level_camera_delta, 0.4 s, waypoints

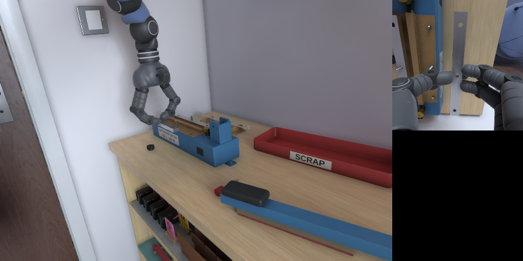R -137 236 750, 0 100 1, -81 1 -58, 11, tips 0 -18 159, 15 15 160, -15 15 160. Camera 339, -3 35 94, 100 10 0

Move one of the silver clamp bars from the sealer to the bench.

R446556456499499501489t500508495i500494497m500494497
